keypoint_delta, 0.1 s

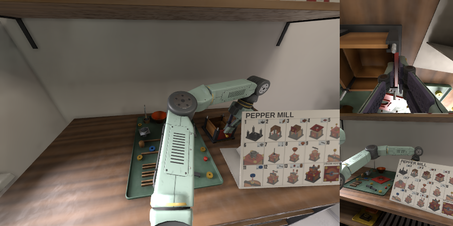R 308 414 449, -24 97 -6, 23 0 -97, 6. Base. Camera 495, 0 57 83, 100 0 0

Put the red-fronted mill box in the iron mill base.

R501500500495500516502500484 B500500500
